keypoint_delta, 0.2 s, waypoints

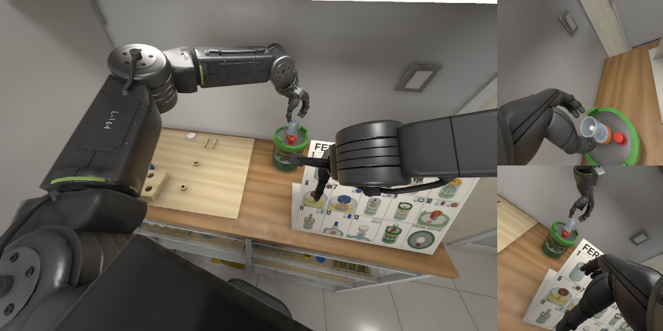R 169 317 227, 0 100 0, 41 0 91, 81, tips 13 -10 103, 18 89 104, 3 90 105, -11 90 102, -24 88 86. L 160 322 496, 2 100 -2, -82 0 -57, 43, tips 13 -12 104, 20 -67 106, 5 -67 105, -8 -34 55, -18 -33 49. Base. Head 24 49. Camera 1423, 0 76 65, 100 0 0

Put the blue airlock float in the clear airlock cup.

R500500500500500500500500500 L456489497504500504494500497t500493499i500504499m500503499r500500501l500500501 B500500500
